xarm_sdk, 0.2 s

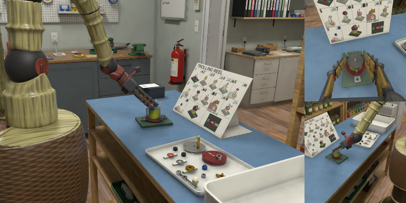R 622 191 106, 68 -25 -69, -34 -94 1, 66. Camera -143 -969 553, 53 79 -30, 84 -55 2
arm.set_servo_cartesian([622.3, 191.2, 105.6, 179.4, -46.7, -19.5])
arm.set_gripper_position(426)

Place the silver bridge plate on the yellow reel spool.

arm.set_servo_cartesian([621.8, 188.3, 152.0, 179.5, -46.2, -19.1])
